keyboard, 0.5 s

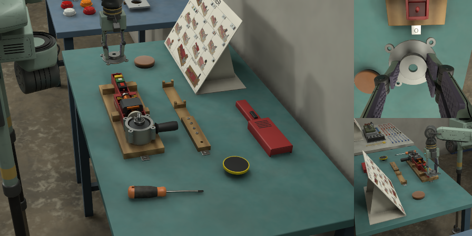R -197 861 1722, 0 100 1, -96 0 -27, 43. Base. Camera 974, 2 55 83, 100 -3 0

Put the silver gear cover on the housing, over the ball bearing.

> d32 r23 s113 e2 x13
